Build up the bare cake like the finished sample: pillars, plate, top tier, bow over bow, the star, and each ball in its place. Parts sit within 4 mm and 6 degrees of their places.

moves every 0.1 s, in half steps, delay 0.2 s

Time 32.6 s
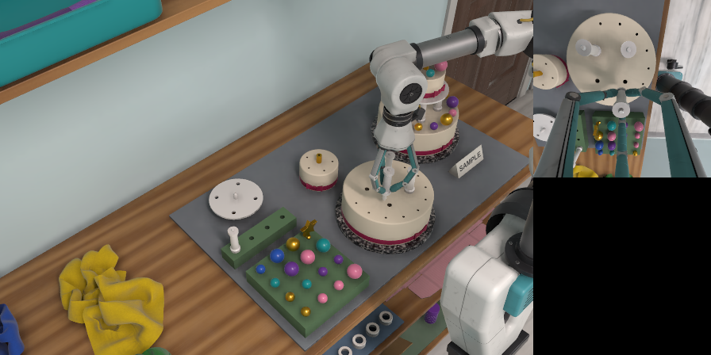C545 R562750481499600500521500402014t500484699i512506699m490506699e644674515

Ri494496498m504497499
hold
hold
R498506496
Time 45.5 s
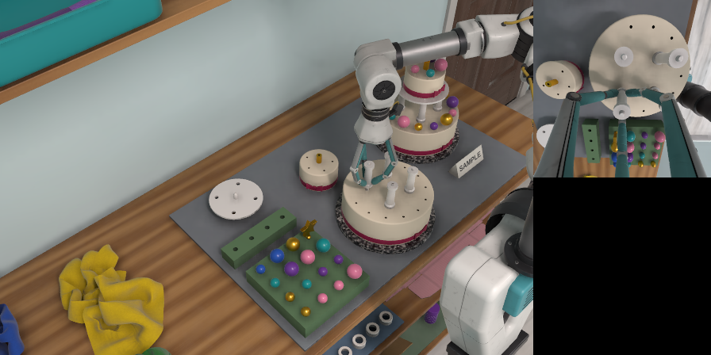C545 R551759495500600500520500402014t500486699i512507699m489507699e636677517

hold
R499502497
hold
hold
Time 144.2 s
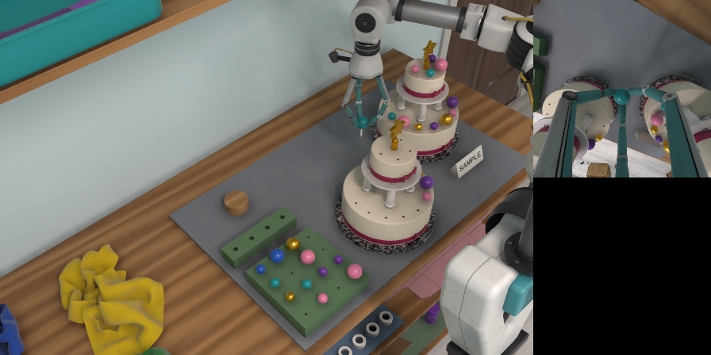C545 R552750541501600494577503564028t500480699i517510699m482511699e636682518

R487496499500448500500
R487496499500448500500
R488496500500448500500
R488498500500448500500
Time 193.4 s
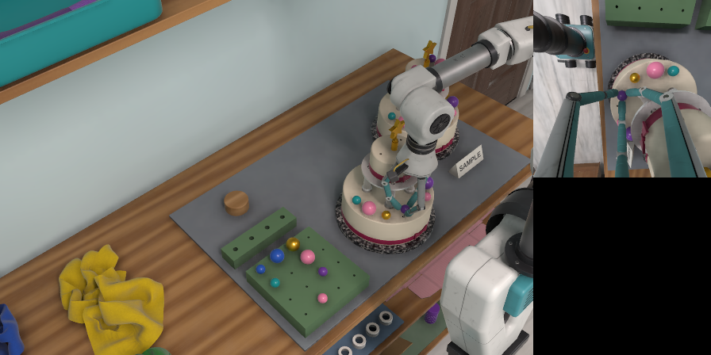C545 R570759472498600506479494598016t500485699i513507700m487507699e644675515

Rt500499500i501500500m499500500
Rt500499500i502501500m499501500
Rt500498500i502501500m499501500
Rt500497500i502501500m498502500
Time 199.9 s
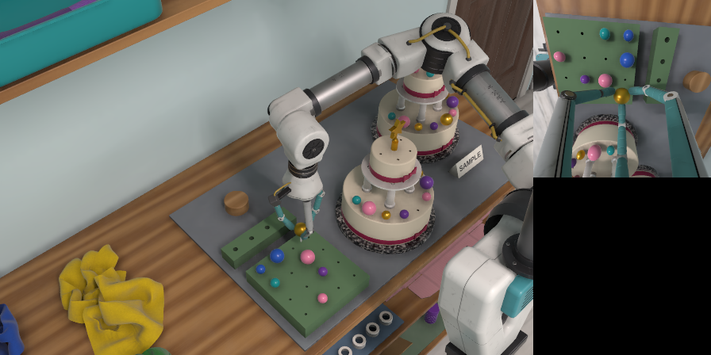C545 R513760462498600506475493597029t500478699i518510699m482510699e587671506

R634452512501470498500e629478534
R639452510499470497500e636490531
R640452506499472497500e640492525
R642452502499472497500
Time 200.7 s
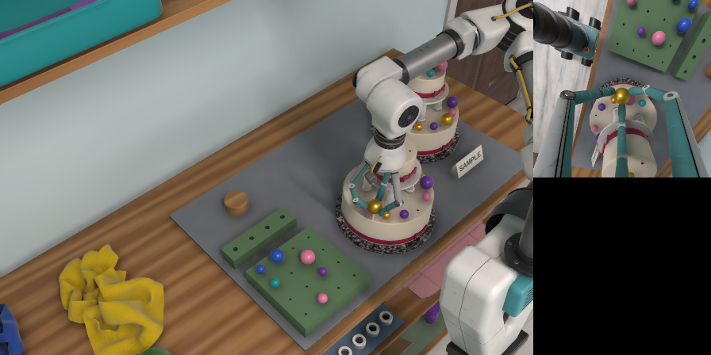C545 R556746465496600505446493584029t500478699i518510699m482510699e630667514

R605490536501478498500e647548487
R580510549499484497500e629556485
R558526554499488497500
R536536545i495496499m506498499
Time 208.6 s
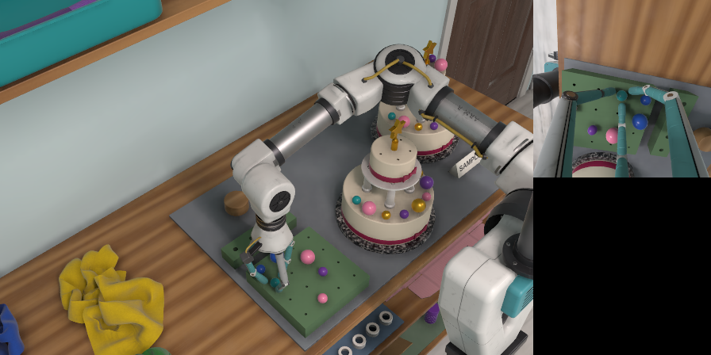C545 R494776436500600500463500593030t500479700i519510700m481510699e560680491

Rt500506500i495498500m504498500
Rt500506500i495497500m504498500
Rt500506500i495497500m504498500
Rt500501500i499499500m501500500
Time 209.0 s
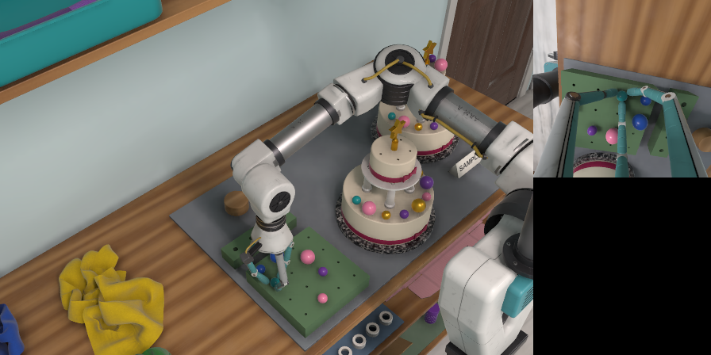C545 R494776436500600500463500593019t500485700i514508700m485509699e560680491

Rt500505498i494496498m506496498
Ri494496497
Rt500506498i493496497m507496498
hold
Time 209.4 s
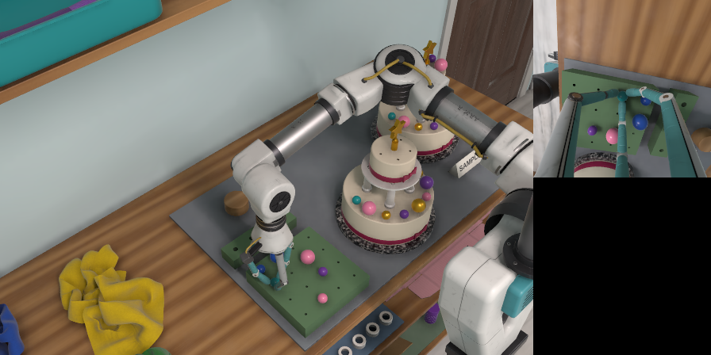C545 R494776436500600500463500593016t500487700i512508700m486508700e560680491

Ri494496498
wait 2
R499488497
R499474497
R499456497
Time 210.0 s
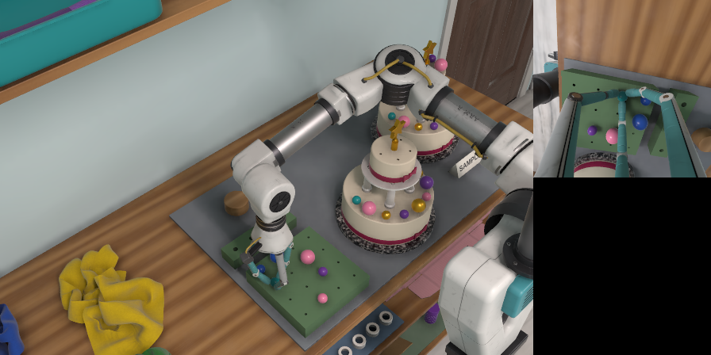C545 R494776436500600500463500593016t500487700i512507700m487508700e560680491

R501444498
R506442501
R513446506
R528448515
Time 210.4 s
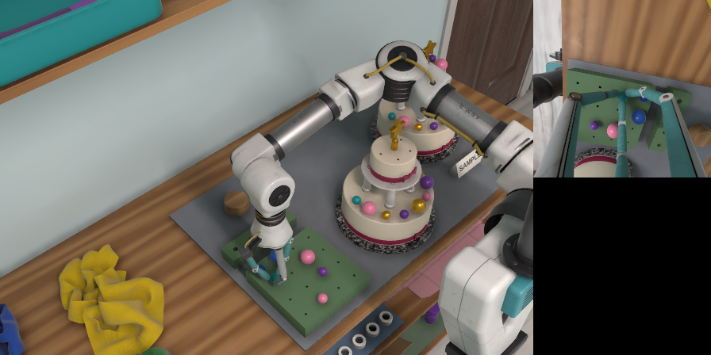C545 R494769436500600500463500593016t500487700i512507700m487508700e562676491

R545448525
R565444540
R582438550e588462552
R594432557e603458554
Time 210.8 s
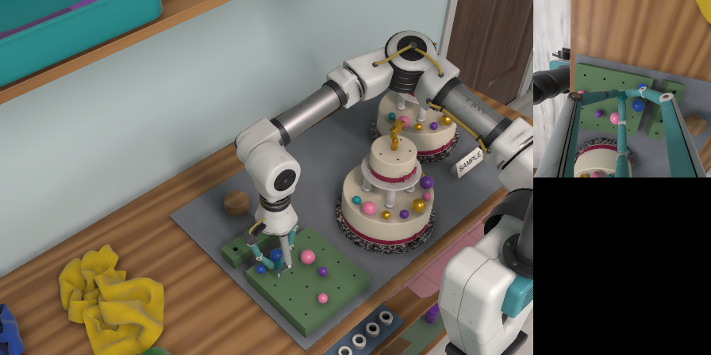C545 R499761439500600500463500593016t500487700i512507700m487508700e569671495

R601428562
R604426564
R604424564
R604422564
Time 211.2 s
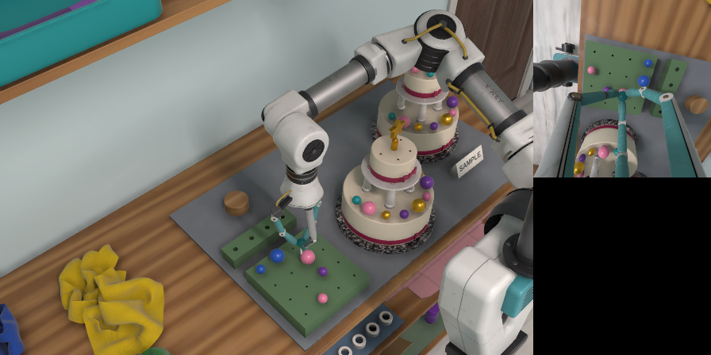C545 R513751449499600500463500593016t500487700i512507700m487508700e586665504

R604422564e629482534
R604422564e630482526
R605422562
R605422562
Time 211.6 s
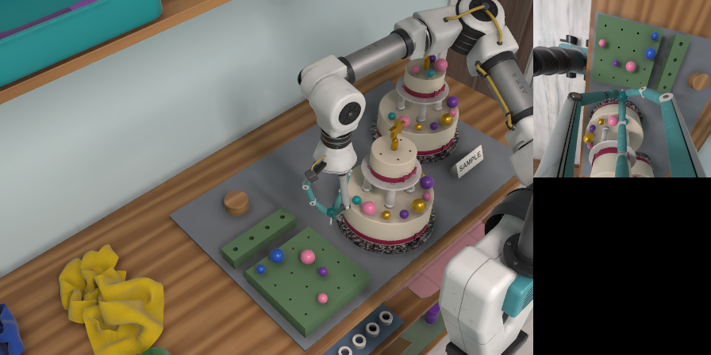C545 R530739459499600500463500593016t500487700i512507700m487508700e607661510

R604424564
R604428564e631506505
R600434563
R589446557
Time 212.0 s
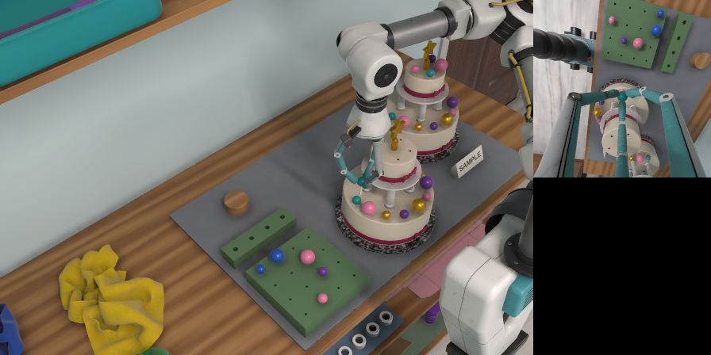C545 R547727470499600500463500593016t500487700i512507700m487508700e628661512

R576460551
R558476540i494497498m506495498
R539488528
R522496514
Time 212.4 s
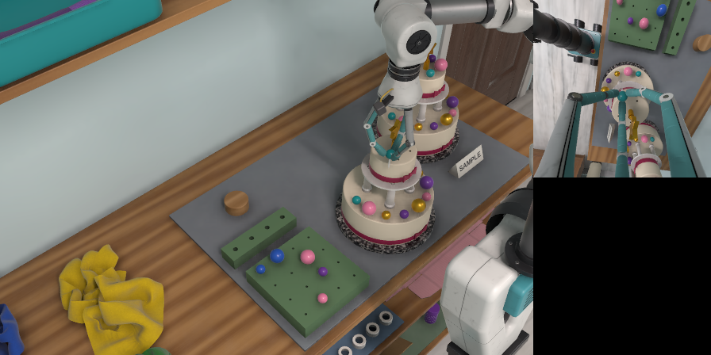C545 R561718480499600500463500593016t500487700i512507700m487508700e643664512

hold
R503498499
hold
Ri494496498m507496497
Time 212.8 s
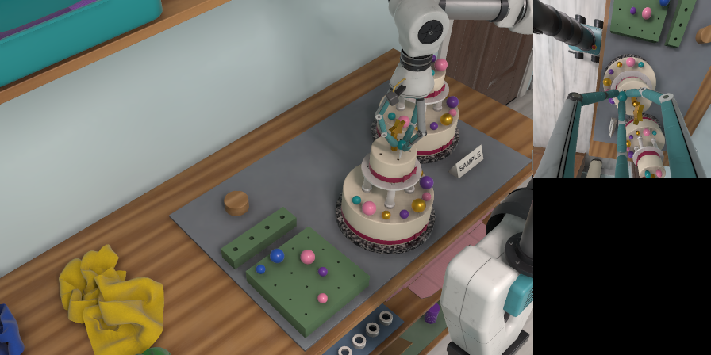C545 R565718483500600500463500593016t500487700i512508700m486507700e646665511

hold
R498502499
R497506505
R496512510
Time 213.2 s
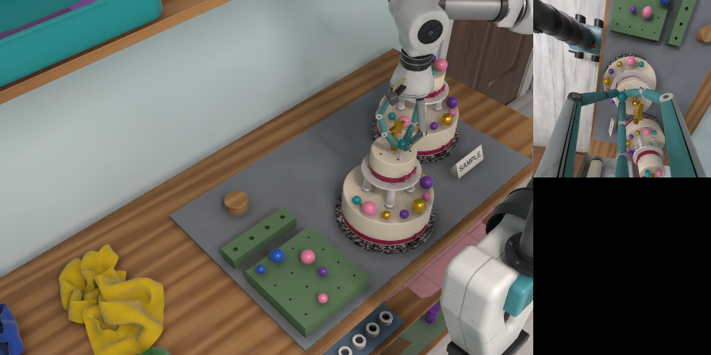C545 R565718483500600500463500593016t500487700i512508700m486508699e646665511

R498512511
R499512509
R500512504
R500514500
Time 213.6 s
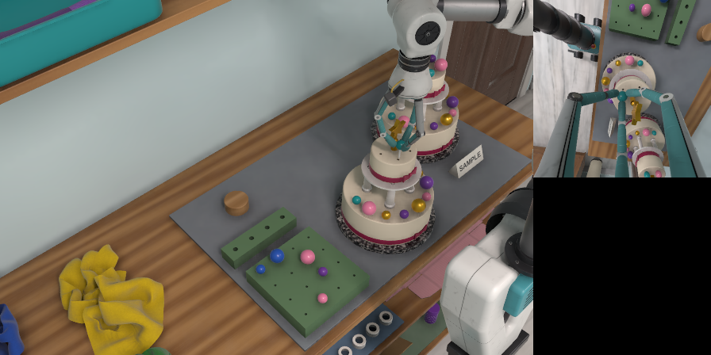C545 R565720485500600500463500593016t500487700i512508700m486508699e647667512

R499514497
R500510496i495495498m507497498
hold
Re509498496
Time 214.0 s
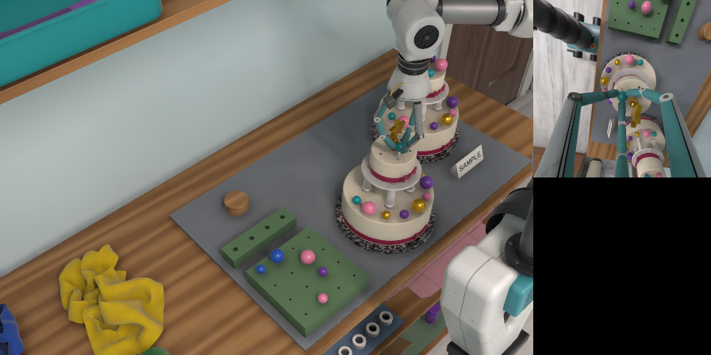C545 R565722485500600500463500593016t500487700i512507700m487508699e647668512

R499500497
hold
hold
Ri493497498
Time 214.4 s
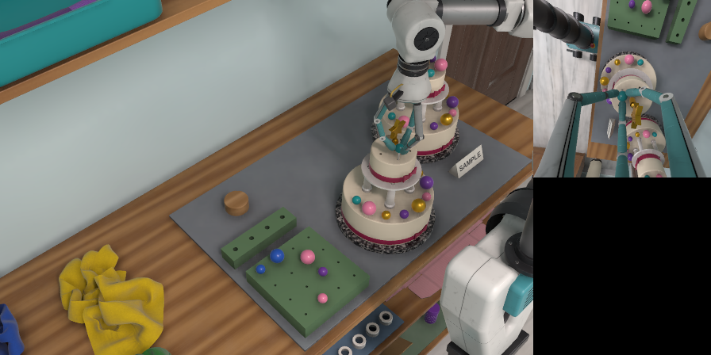C545 R565723485500600500463500593016t500487700i512507700m487508699e647667512

R498500496
R499510494
R500524496
R500530496
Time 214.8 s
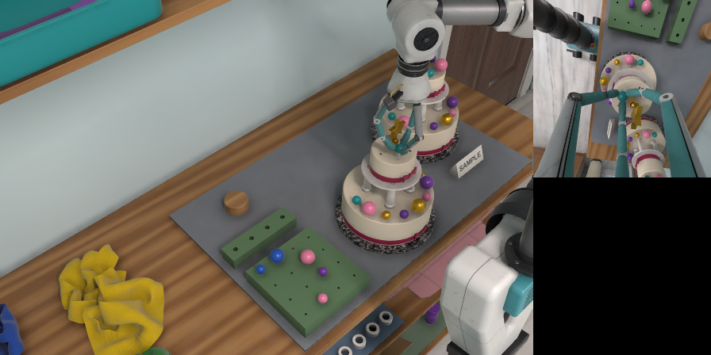C545 R565723485500600500463500593016t500487700i512508700m487508699e647667512

R501530498t500504499i495497498m505497498
R499518497t500501500i498499500m502499500
Rt500499500i501500500m499500500
Rt500499500i501501500m499501500
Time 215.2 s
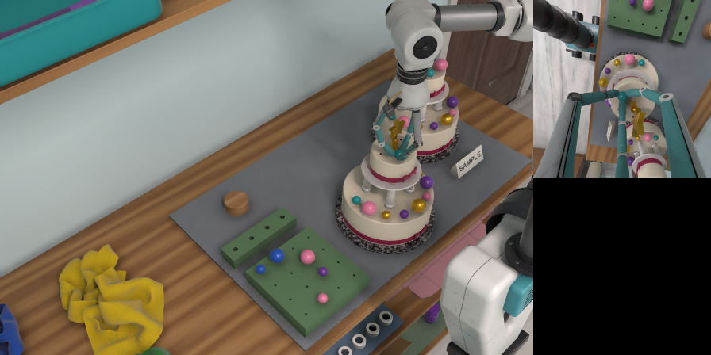C545 R565728485500600500463500593016t500487700i512508700m487508700e648670513

Rt500498500i502501500m498501500
Rt500498500i502501500m498501500
Rt500496500i503502500m497502500
Rt500496500m498501500
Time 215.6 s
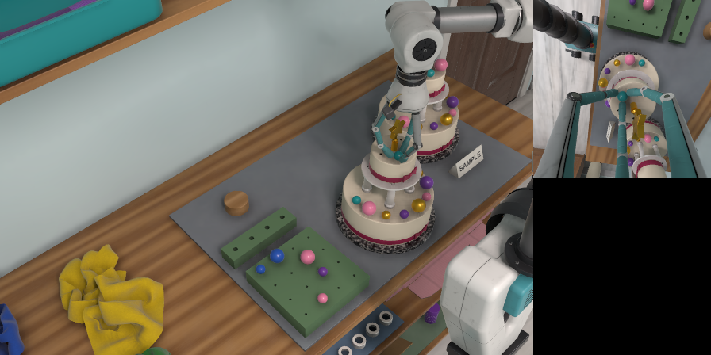C545 R565728485500600500463500593021t500485700i514509700m484510700e648670513

Rm500500499
Ri501500500m501499500
hold
Ri500499499
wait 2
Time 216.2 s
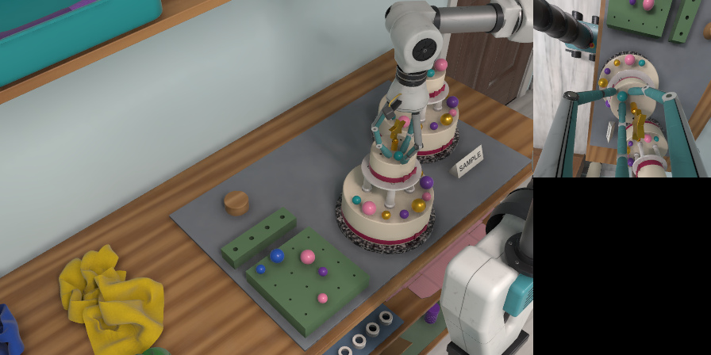C545 R565728485500600500463500593026t500481700i517509699m484510700e648670513

R499486497
R499474494
R497462489500502500500
R494462480500504500500
R486472461500512500500
R476488440500522500500e468472495
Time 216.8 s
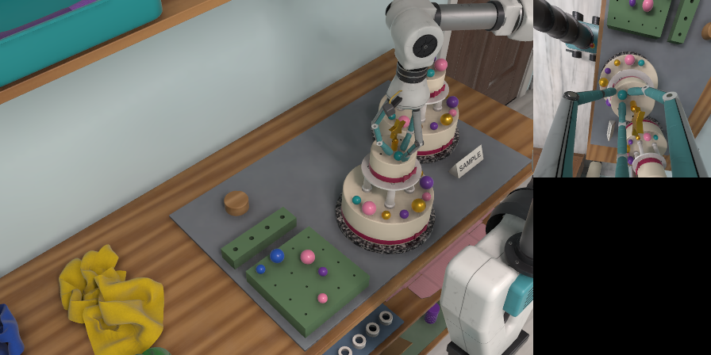C545 R565725485500600500463500593026t500481700i517509699m484510700e647668512

R460508424500534500500e449466495
R446526415500544500500m499500500e429466494
R432544412500548500500e410468494
R422558410500550500500e395472492
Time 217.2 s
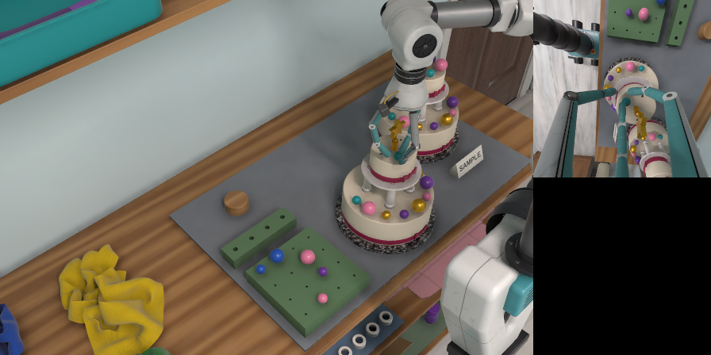C545 R561723476500600500475500597026t500481700i517509699m484510700e638662512

R415570408500550500500e382478489
R414576407500550500500t500499500i501501501e377482483
R416580404499550502500e374486477
R420582402499550502500i501501500e372490468
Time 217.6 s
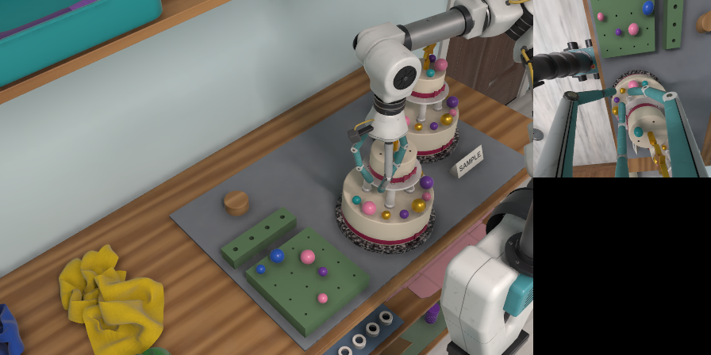C545 R548733462501600500502500600026t500481700i517509699m483510700e619657509

R424584397501550503500
R429584398501548503500
R430582396499548502500
R433580398499544502500e376508443
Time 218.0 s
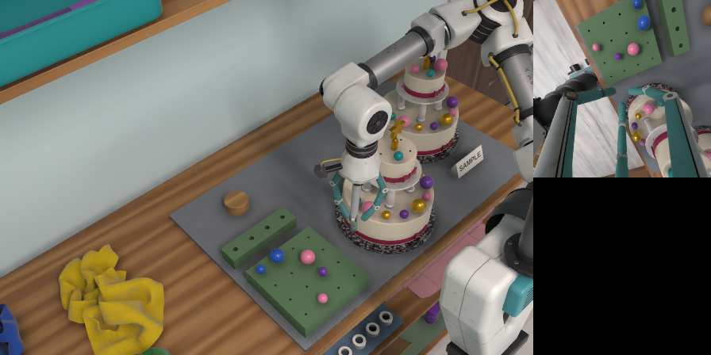C545 R535746447501600500529499596028t500480700i518510699m483510700e597655503

R438574406499536502500e387512440
R445566417499526502500
R459556437
R472544457
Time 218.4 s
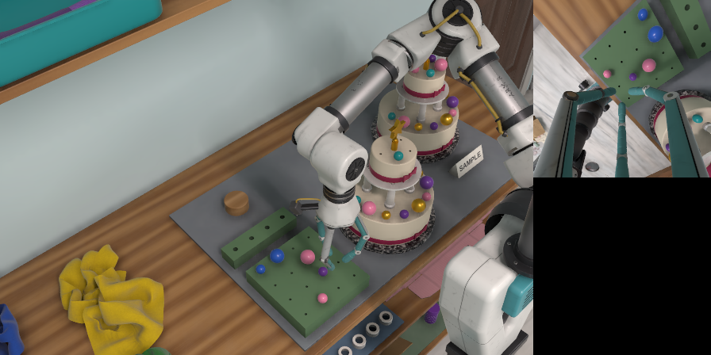C545 R524759432501600500551499586028t500480700i518510699m483510700e577657493

R484528476
hold
R499504494
hold
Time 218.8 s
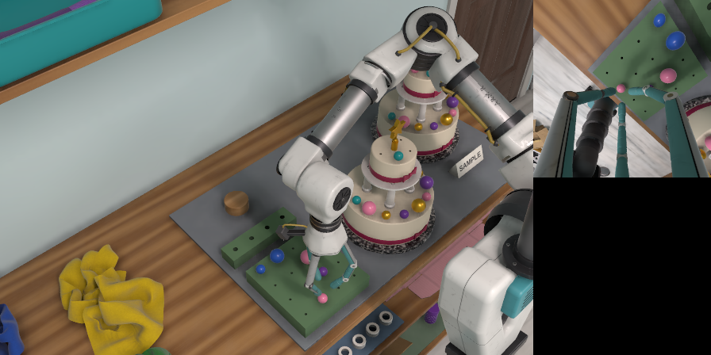C545 R520766425500600500554500584028t500480700i518510699m483510700e570659490

hold
R501512498
R501524498502502501500
R501538498
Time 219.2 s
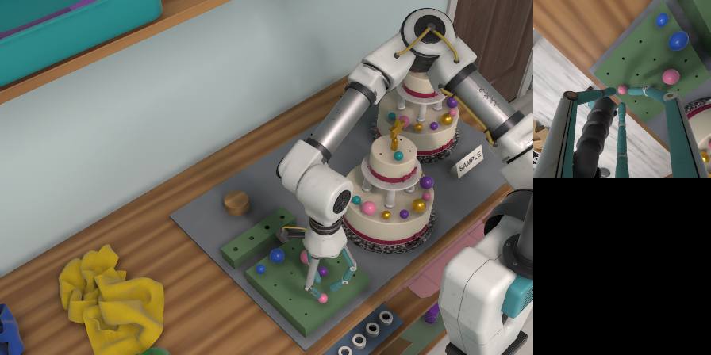C545 R520767425500600500554500584028t500480700i518510699m483510700e570660490

R500542496
R500540496
R500532496
R499520497
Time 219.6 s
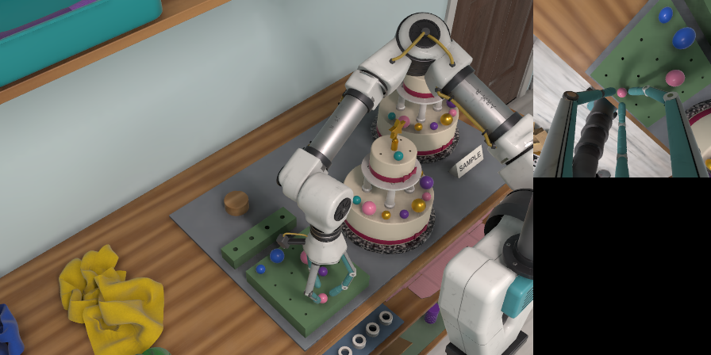C545 R520773425500600500555500584028t500480700i518510699m483510700e568663489

hold
hold
Rt500504500i498499500m503498500
Rt500506500i496497500m505497500
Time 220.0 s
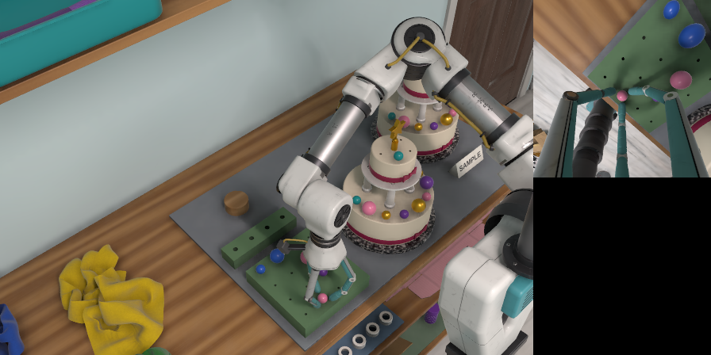C545 R520776425500600500555500583028t500480700i518510699m483510700e567664489

Rt500506500m505497500
Rt500506499i496498500m505497499
Rt500503499i496498500m501500499
Rt500503499i498499499m503498499
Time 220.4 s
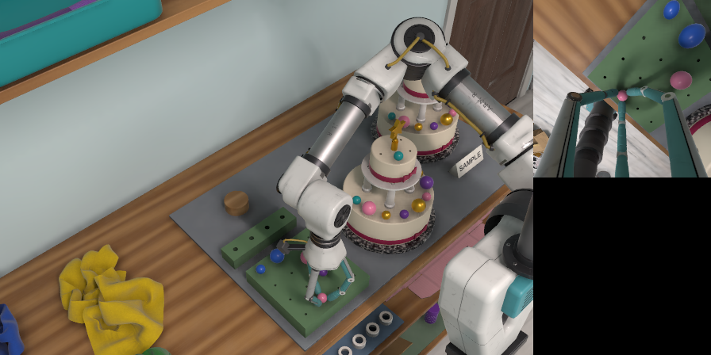C545 R520776425500600500555500583018t500486700i514508700m487507700e567664489

Rt500505499i494496498m507496498
hold
hold
Ri495497498m506496498
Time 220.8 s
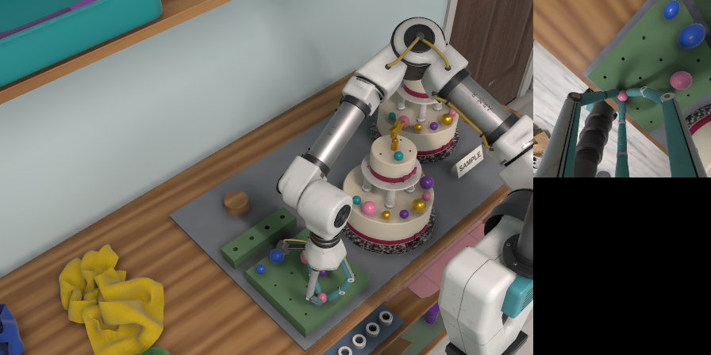C545 R520776425500600500555500583016t500487700i514508700m488507700e567664489

Rt500505498
hold
hold
R501488498
R501474498
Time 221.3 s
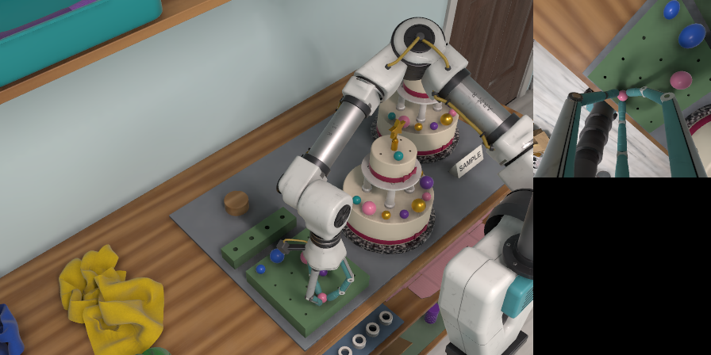C545 R520776425500600500555500583016t500487700i514508699m488507700e567664489

R499456497e516476500
R501444498
R502440504
R507444511500502500500
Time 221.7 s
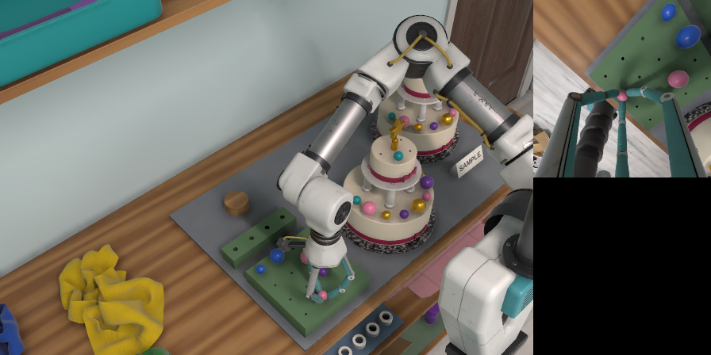C545 R520772425499600500555500584016t500487700i514508699m488507700e569661489

R514444530501508498500
R522444549501516498500
R533436569501526498500
R539430585500536500500e606468546
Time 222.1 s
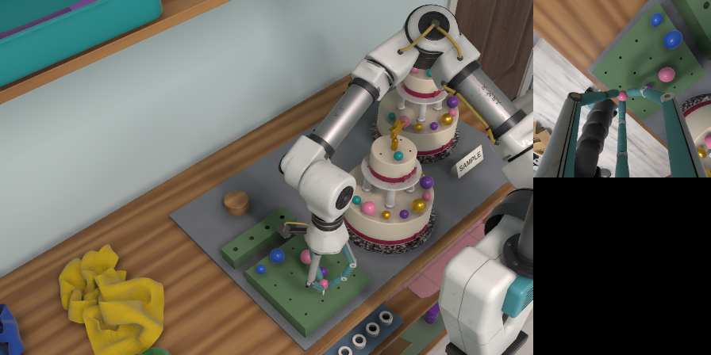C545 R521763428500600500557500582016t500487700i514508699m488507700e575657492

R546422596500542500500e622468546
R549418603500546500500e628472543
R550416606501546498500e629478539
R548416605501546498500e627480531
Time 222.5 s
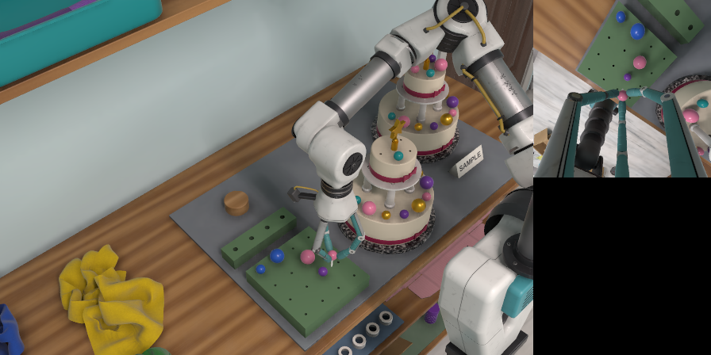C545 R527752442499600500571500570016t500487700i514508699m488507700e593652499

R547414606501546498500e622486523
R545414607501546498500e616490517
R546414608501546498500e612494512
R547416606501546498500e605496508
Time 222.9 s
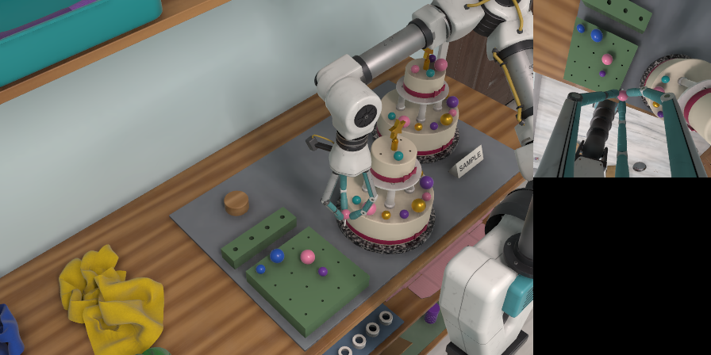C545 R535738459500600500587500549016t500487700i514508699m488507700e613649504

R552420602501546498500e601498503
R556426596501542498500e595502502
R558436582501534498500e587504499
R556450565501524498500
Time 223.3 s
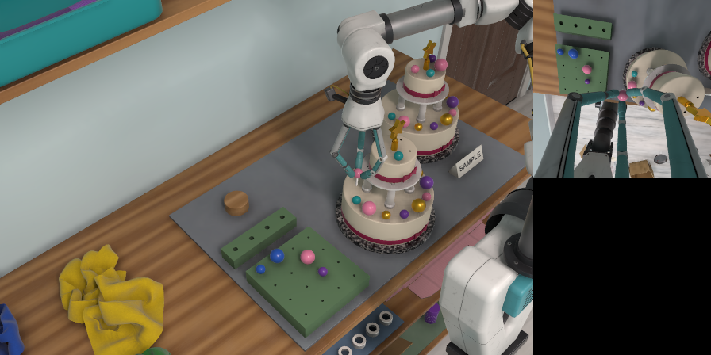C545 R543726477500600500597500526016t500487700i514508699m488507700e630648504

R546468547501514498500t500503499i494497498m506497498
R534484528
R519492514
R509496505
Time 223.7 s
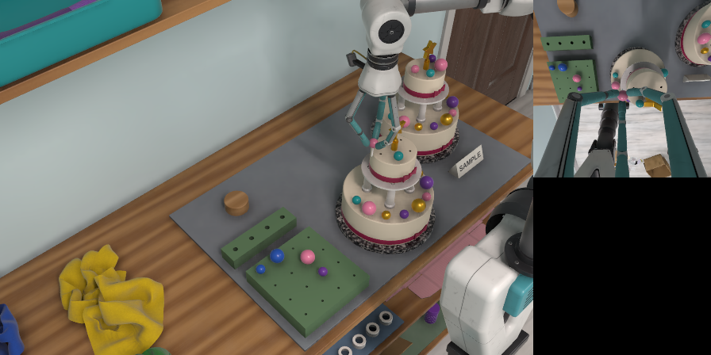C545 R552718488500600500599500513016t500487700i514508699m488507700e639649504

hold
hold
hold
R506504499502500501500
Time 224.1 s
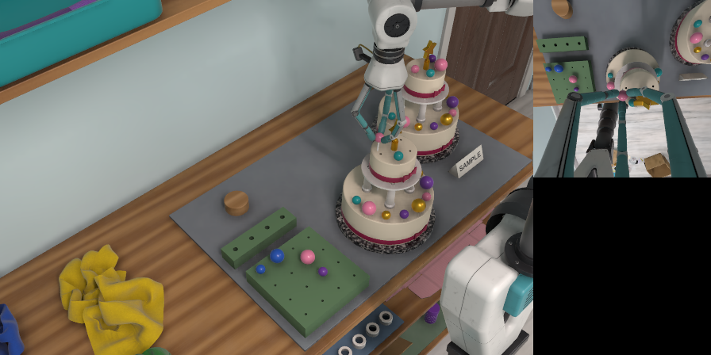C545 R554718490501600500599499512016t500487700i513508699m488507700e641650504

R510508499
R513512501
R512512503
R507512500
R504512498
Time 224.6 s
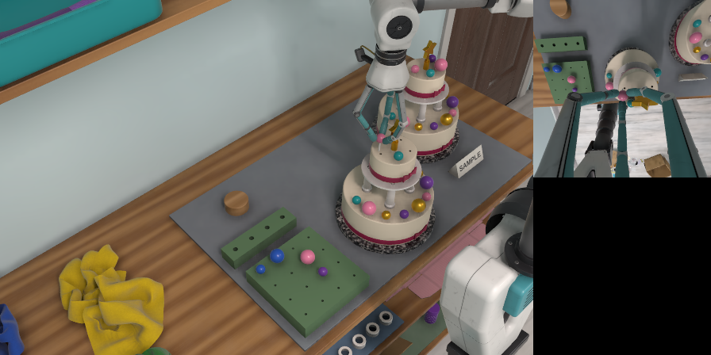C545 R555719490500600500599500512016t500487700i513508699m488507700e643651505

R502512497
R499512497
R499508497
hold
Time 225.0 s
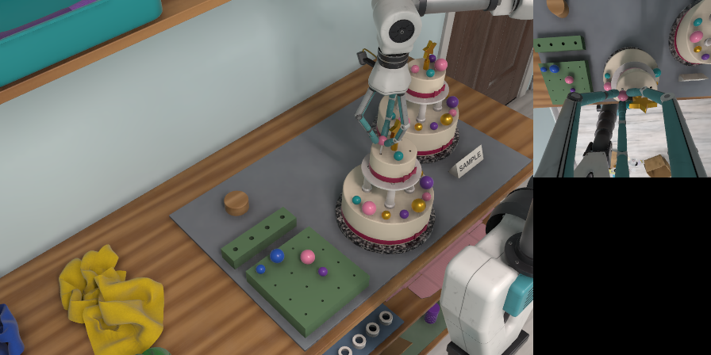C545 R556721490500600500599500512016t500487700i513508699m488507700e643652505

hold
hold
R499512497
R499524497m505496498
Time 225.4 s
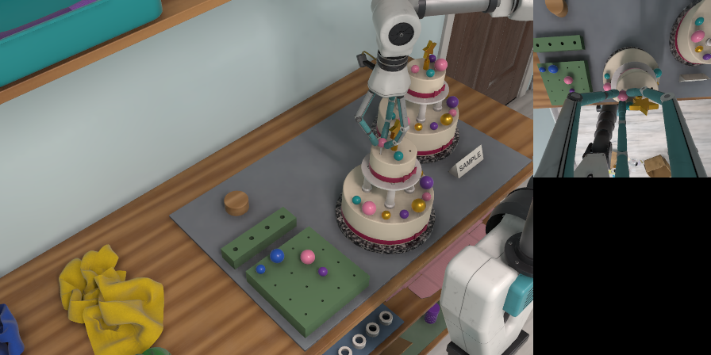C545 R556722490500600500599500512016t500487700i513508699m488507700e643652505

R499532497
R500530496t500503499i495498498m504497498
R500520496t500501500i499499500m502499500
Rt500499500i501500500m500501500
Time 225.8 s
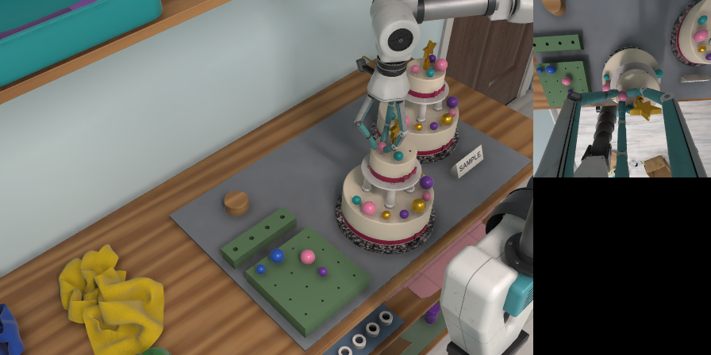C545 R556727491500600500599500512016t500487700i513508699m488507700e643654507

Ri502501500m499501500
Rt500498500i502501500m498501500
Rt500497500i502501500m498501500
Rt500496500i502502500m497502500
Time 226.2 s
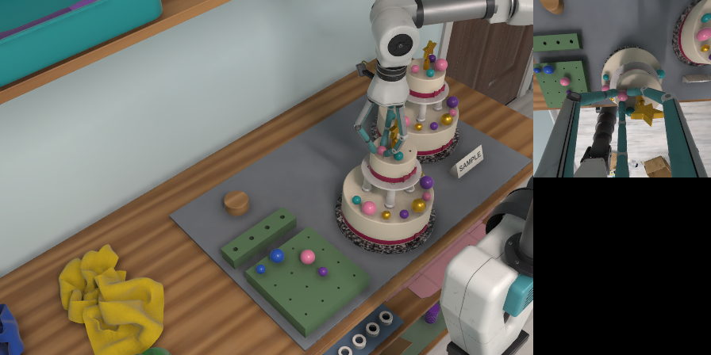C545 R556728490500600500599500512020t500485700i515509699m486508700e643655507

Rt500497500i501501500
hold
hold
hold
hold
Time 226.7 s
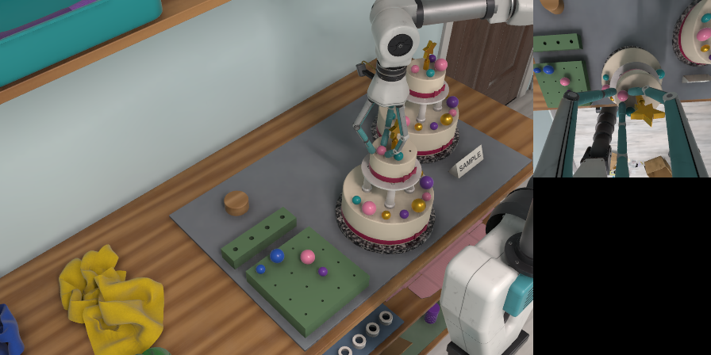C545 R556728490500600500599500512026t500481700i517510699m483510700e643655507

R499484497e508494495
R498472496
R493464496
R486468492
R468482487
R449498480t500499500
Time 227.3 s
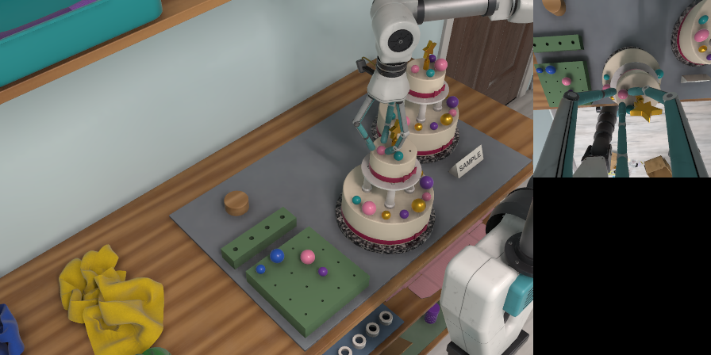C545 R555725490500600500599500512026t500481700i517510699m483510700e642652506

R434522462
R427542443e423488500
R430560422e417490498
R438574406i501500500m499500500e412494495
